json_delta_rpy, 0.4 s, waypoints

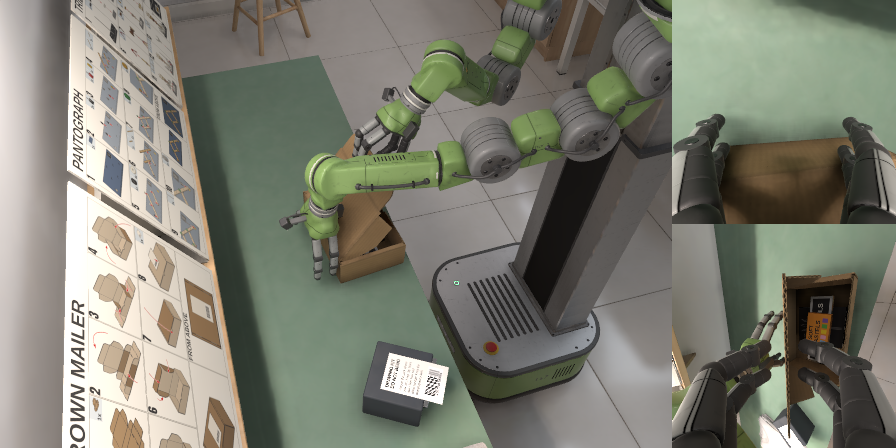R 515 -8 1022, 60 3 -80, -80 -6 -60, 29, tips 18 -21 147, 18 24 146, -18 24 146, -18 -24 146. L 658 46 851, 12 -17 -98, 7 -98 17, 126, tips 18 74 147, 18 -74 147, -18 -73 147, -18 74 147. Base. Camera 845 887 1919, -18 -63 -76, -96 29 -1

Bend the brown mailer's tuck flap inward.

{"right": {"position": {"x": 0.0, "y": 0.0, "z": -0.1}, "grip": 0.12, "thumb": {"thumb_x": 0.0, "thumb_y": 8.3, "thumb_z": 0.0}, "index": {"index_x": 0.0, "index_y": -6.3, "index_z": 0.0}, "middle": {"middle_x": 0.0, "middle_y": -6.3, "middle_z": 0.0}, "ring": {"ring_x": 0.0, "ring_y": 6.3, "ring_z": 0.0}}, "left": {"position": {"x": -0.2, "y": 0.0, "z": 0.3}, "thumb": {"thumb_x": 0.0, "thumb_y": 0.1, "thumb_z": 0.0}, "index": {"index_x": 0.0, "index_y": 0.1, "index_z": 0.1}, "middle": {"middle_x": 0.0, "middle_y": -0.3, "middle_z": -0.3}, "ring": {"ring_x": 0.0, "ring_y": -0.1, "ring_z": 0.1}}}
